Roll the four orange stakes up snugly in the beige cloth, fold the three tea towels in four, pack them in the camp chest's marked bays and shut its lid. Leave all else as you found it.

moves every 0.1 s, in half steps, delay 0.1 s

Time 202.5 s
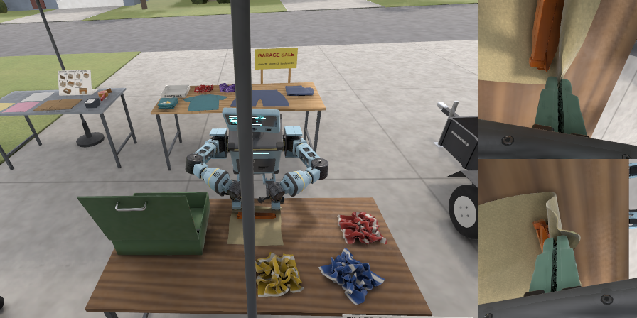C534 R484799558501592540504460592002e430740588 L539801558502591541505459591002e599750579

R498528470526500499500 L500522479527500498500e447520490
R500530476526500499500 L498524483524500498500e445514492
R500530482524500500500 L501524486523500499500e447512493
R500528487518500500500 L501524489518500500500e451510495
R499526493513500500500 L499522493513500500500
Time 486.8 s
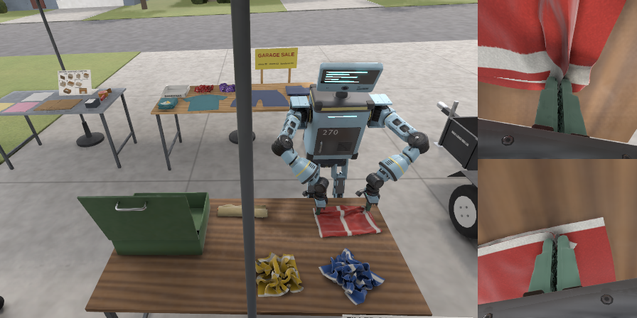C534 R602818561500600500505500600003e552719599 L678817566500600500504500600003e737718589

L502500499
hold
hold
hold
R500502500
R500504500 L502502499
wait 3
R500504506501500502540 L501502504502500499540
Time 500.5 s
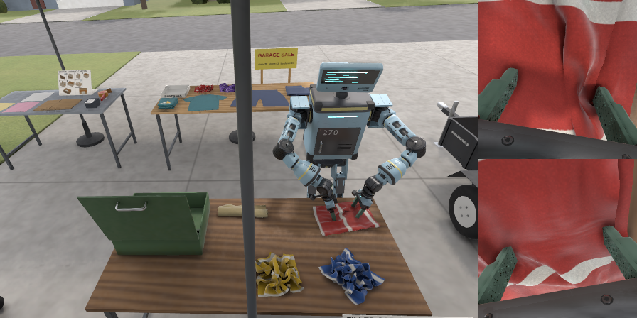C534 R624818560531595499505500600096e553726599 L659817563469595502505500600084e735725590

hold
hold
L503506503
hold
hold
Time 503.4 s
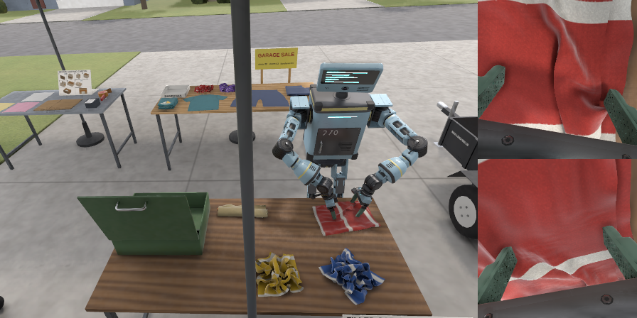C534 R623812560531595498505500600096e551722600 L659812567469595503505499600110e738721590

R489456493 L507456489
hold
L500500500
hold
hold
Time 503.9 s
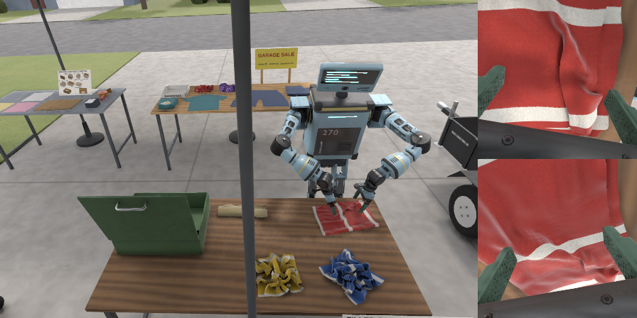C534 R622805559531595499505499600096e549718600 L660805565470595503506498600110e740718590

hold
R489470493500500503460 L508468485499500498460
R480438486500500506460 L515434469497500497460
R476424481498500504460 L517420464497500497460
R476430484501500504471 L518430469500498497460
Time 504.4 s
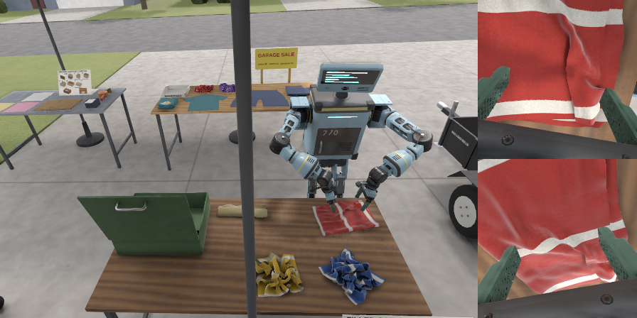C534 R619796557529596498505500600072e547712601 L662795560471596502506500600086e742712590

R475428480501500504500e488456505 L520428467500498497471e507456502
R476426478498500504500e491454505 L520426465500500494500
R475428480500500506500 L521428466
R474432482 L518432469499500496500
R480444486 L515442474
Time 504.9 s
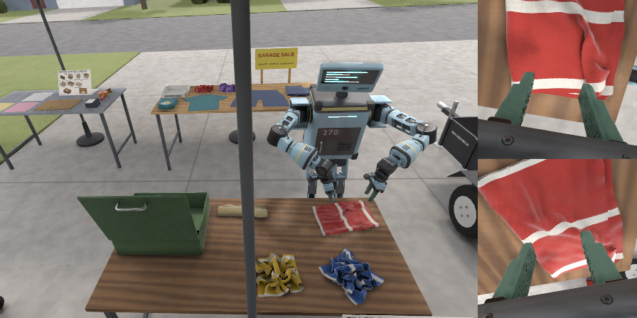C534 R612776552525597498505501600050e544701602 L668776552474597502505500600050e744701591

R487460490500500503500 L510458481500500497500
R493480495 L505480490
hold
R500500497 L500500500
hold
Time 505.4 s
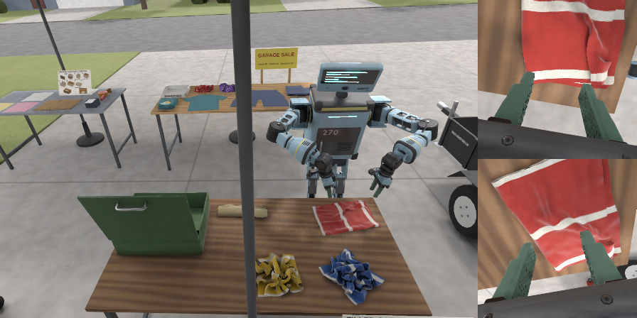C534 R610769550524597498505501600050e543699603 L670768548476597502505500600050e743699591

L500502500500498500500
R504504499500506500500 L497504503500492500500
R512508495500512500500 L491508508500486500500
R516514491501518502500 L486514512500478500500
R519518489503524500500 L482518513500472500500
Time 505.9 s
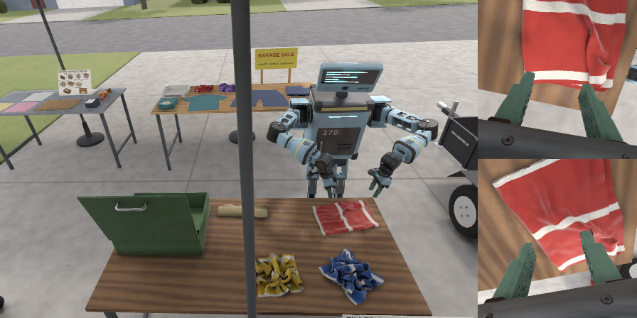C534 R611769549524597497510501600050e544699602 L669769549476597500500500600050e743699591

R522520486503528500500 L480518514500470500500
R522518486501528502500 L479516515500468500500
R521518487501528502500 L479518515500468500500
R521518487500528500500 L480518517500470500500
R522518486500528500500e526496488 L482518516500470500500e482490494
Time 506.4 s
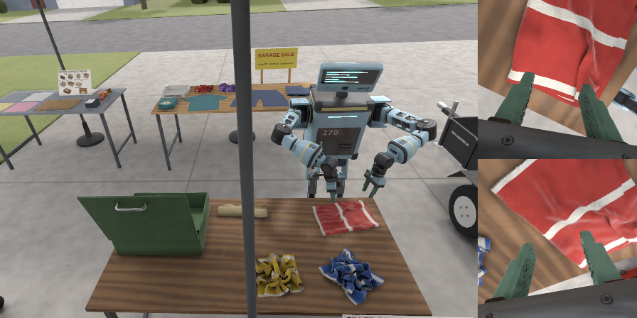C534 R617775545521597493536499593050e551701599 L663774553478597493469499595050e740698590

R522518486501528502500e531496487 L480518514499468498500e479490494
R521516487501528502500 L480518514499468498500e479496494
R522518489501528502500 L480518517500468500500e479500494
R522518486501528502500 L480518517500468500500e478500493
R521518487501528502500 L482518516500468500500e478502493
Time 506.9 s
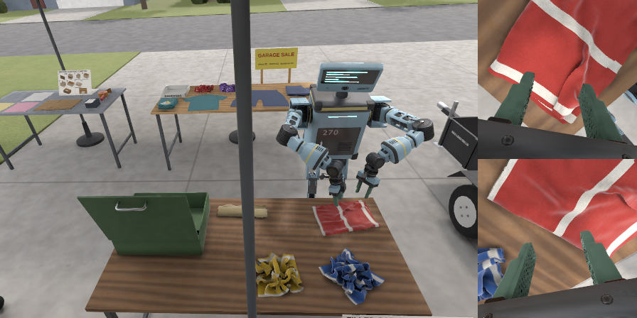C534 R623779542518598489560498580050e560701595 L658779558481597487442500582050e734697588

R521518487501528502500 L482518516500468500500e475502492
R521516487500526500500 L480516517500470500500
R522520489501526502500 L480518517500470500500
R522518489501528502500 L482518516500468500500
R522518489501528502500 L482518516500468500500
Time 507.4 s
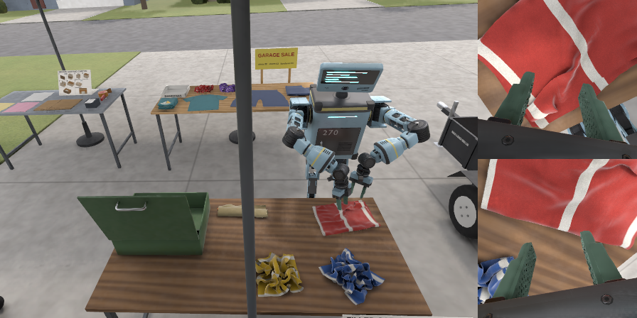C534 R629784538513598486578498562050e568703593 L652784562486597483421500562050e727698586

R521518487501528502500 L482518516500468500500
R521518487501528502500 L482518516500468500500
R521518487498528501500 L480518517500468500500e466506495
R521518487500528500500 L480518517500470500500
R521518487501528502500 L482516516500470500500
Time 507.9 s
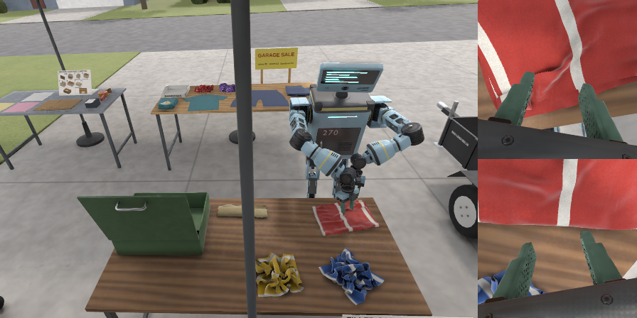C534 R634789535508598484592499539050e578707591 L647789567492598480406500535050e719701585

R521516487501526502500 L482516516500468500500
R522518489501526502500 L480518517500468500500
R522518489501528502500 L482518518500468500500
R521518490501528502500 L480518517500470500500
R516514491500522500500 L485514513500476500500
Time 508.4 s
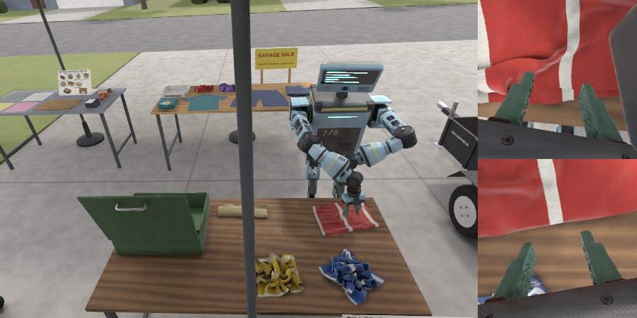C534 R640794531503599484599499514050e589712591 L643794571499598479400500506050e710706584

R512510492500514500500 L491510511500484500500
R506504495500508500500 L494504505500492500500
hold
hold
hold
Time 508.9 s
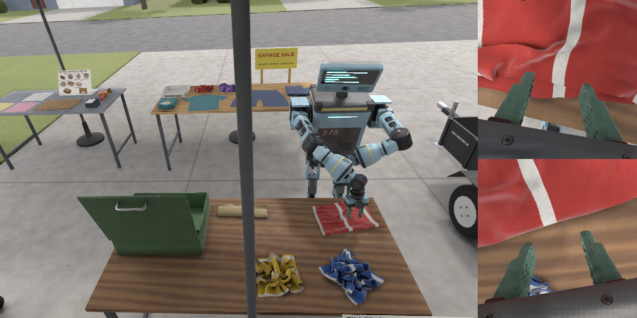C534 R642796530501599484600499504050e593713591 L640796573501598479400500496050e708707584

R500538500 L500538500e490518501
R498576501 L500576503e481544503
R498594501 L497592505e478560505
R497578497 L495580504e481554508
R498550501 L498552504e488534505
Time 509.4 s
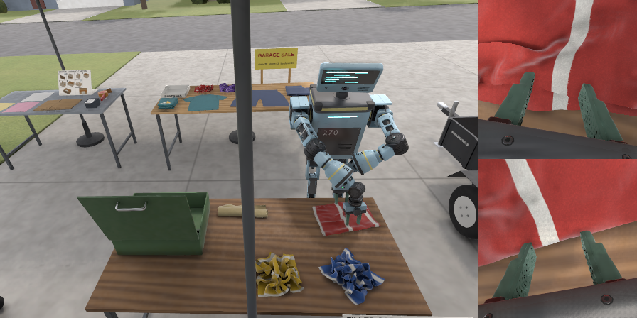C534 R642813530501599485600500504050e598726594 L640813573502598479400501496050e704718586

R501518502
hold
R500498500
hold
R500502500 L500502500
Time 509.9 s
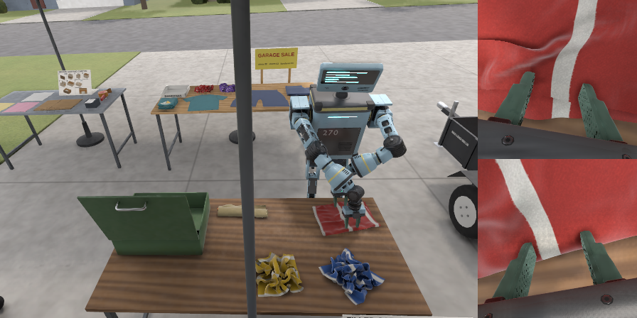C534 R642815531501599484600500504050e599728594 L640815574501598479400500496050e703719586

R500504500 L500504500
R500508500 L500508500
R500510500 L500508500
R500510500 L500508500
R500508500 L500508500
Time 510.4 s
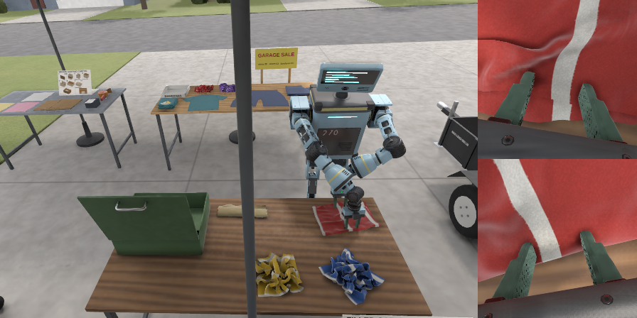C534 R642817530501599484600500504050e600729595 L640817574501598479400501496050e703721586

R500508500 L500508500
L500506500
R500500500 L500500500
hold
hold
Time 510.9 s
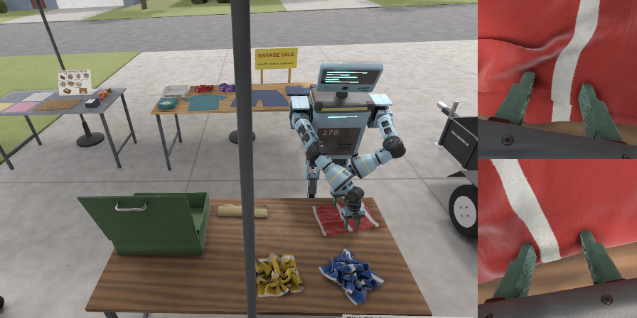C534 R642818530501599484600500504051e600730595 L640817574501598479400500496050e703721586

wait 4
R500502500 L500504497
R502506499 L500506497
R502508499
R502510499 L502506499
R500508500 L502508499
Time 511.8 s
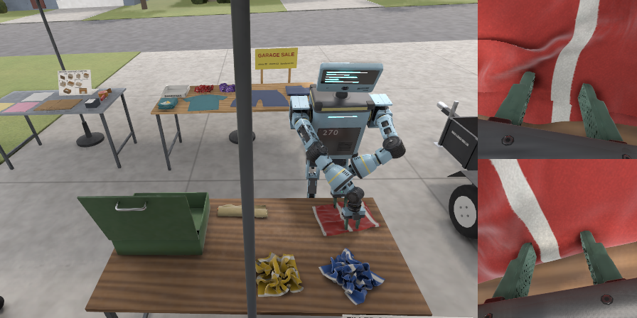C534 R642818530501599484600500504051e601730595 L640817574501598479400500496050e703721586

R500508500
hold
L502506499
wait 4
R500506500
R500506500500500500500 L502506499500500500500
hold
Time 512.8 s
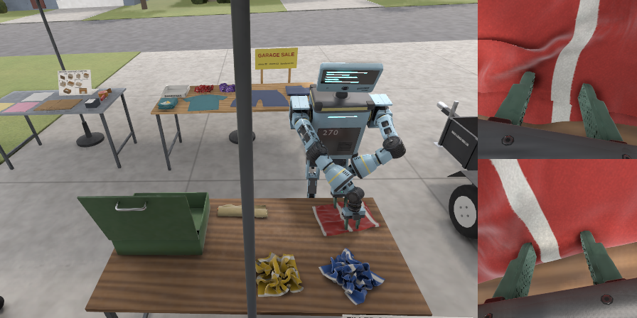C534 R642818530500599484600500504051e601730595 L640817574501598479400500496050e703721586

L500506500500500500500
R500508500500500500500
hold
R500506500
hold
R500508500
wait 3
R500508500500500500497 L502506499500500500497
hold
R500506500500500500497
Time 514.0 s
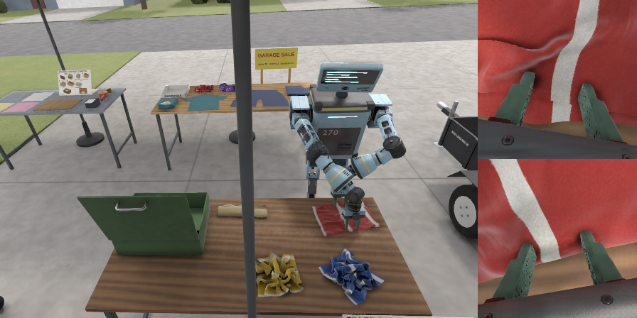C534 R642818530500599484600501504048e601730595 L640817574500598479400499496047e704721586

L502506499502500499497
R500506500500500500497
L500506500500500500497
R500508500500500500497
L502508499500500500497
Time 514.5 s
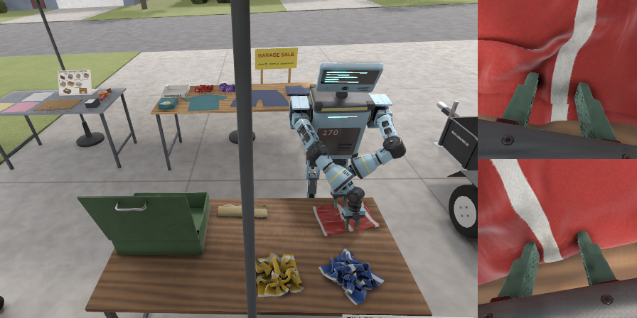C534 R642818530500599484600501504041e601730595 L640817574500598479400499496042e704721586

R498506501500500500497
L502506499502500499497
R500508500502500499497
L502506499500498500497
R500508500500500500497
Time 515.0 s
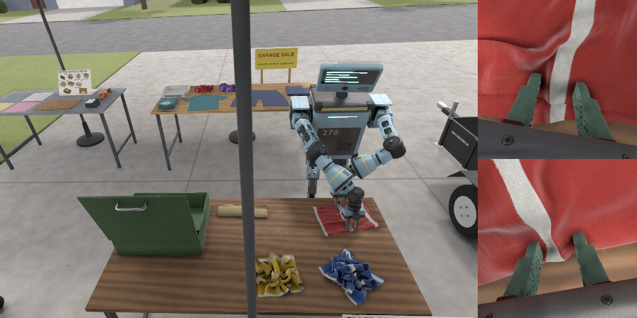C534 R642818530501599484600500504036e601730595 L640817574500598479400499496033e703721586

L503508500500500500497
R500506500500498500497
L503506500502500499497
R500508500500500500497
L502508499500500500497
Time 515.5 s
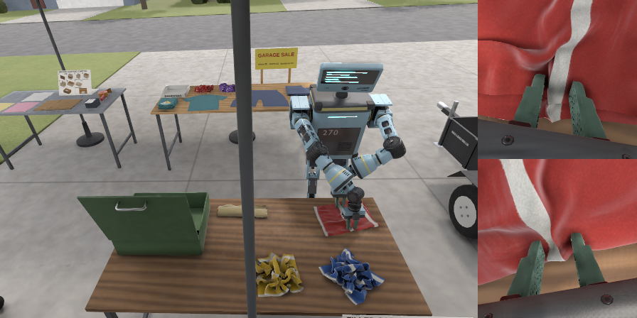C534 R642818530500599484600500504028e601730595 L640817574500598479400499496028e704721586

R498508501500500500497
L503506500500500500497
R500506500501500502497
R500508500 L500508500502500499497
R500508500502500499497
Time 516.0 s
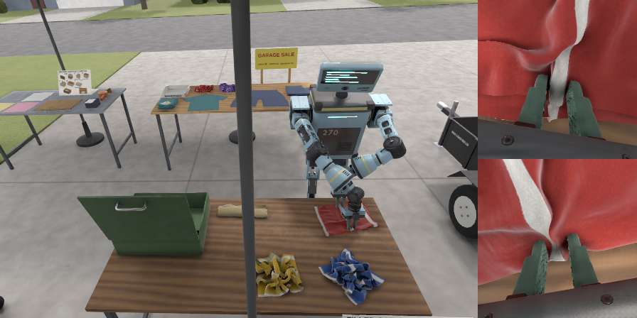C534 R642818530500599484600501504023e602730595 L640817573500598479400499496020e704721586

L501506502500500500497
R498506501500500500497
R498508501 L503508500500500500497
R500508500500500500497
L503508500502500499497
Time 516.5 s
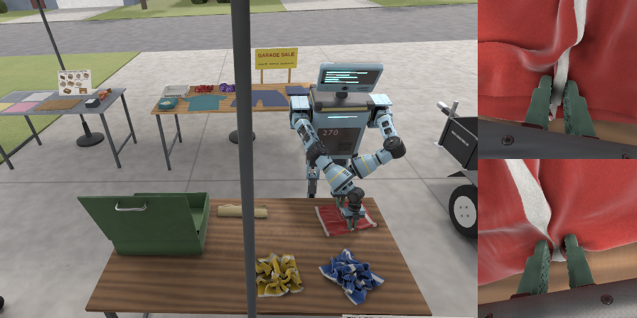C534 R642818530500599484600500504017e601730595 L640817574500598478400499496015e704721586

R500506500500500500497
L500506500502498499497
R500508500500500500497
L502508499500500500500
R501508502500500500497
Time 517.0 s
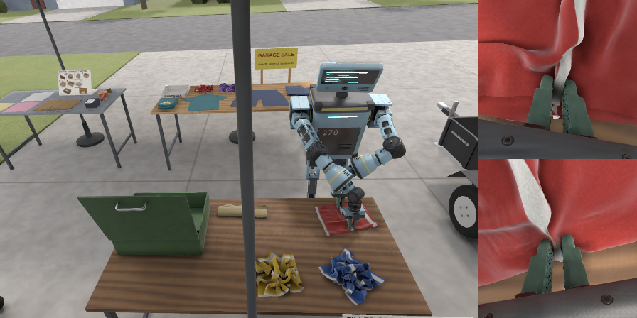C534 R642818530500599484600501504013e601730595 L640817574500598479400500496012e703721586

hold
R501506502502498499497
R500508500 L501506502
hold
L502508499
